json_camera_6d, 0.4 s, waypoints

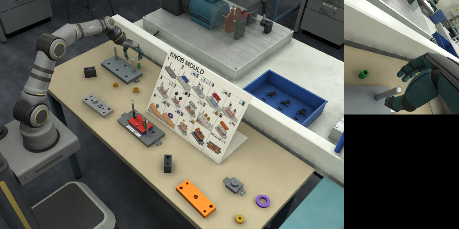R -186 -275 1740, -1 70 71, 100 -4 5, 41, tips 12 13 104, 18 66 105, 3 66 105. Base. Camera 1151, 0 -70 -71
{"arm": {"position": [-0.186, -0.275, 1.740], "rotation": [-0.066, -0.708, 0.703, 0.998, -0.042, 0.052], "gripper": 0.041, "thumb": [0.012, 0.013, 0.104], "index": [0.018, 0.066, 0.105], "middle": [0.003, 0.066, 0.105]}, "base": [0.000, 0.000, 0.000]}

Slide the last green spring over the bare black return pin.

{"arm": {"position": [-0.169, -0.277, 1.812], "rotation": [-0.069, -0.713, 0.698, 0.998, -0.048, 0.049], "gripper": 0.041, "thumb": [0.012, 0.012, 0.104], "index": [0.017, 0.066, 0.105], "middle": [0.003, 0.066, 0.105]}, "base": [0.000, 0.000, 0.000]}
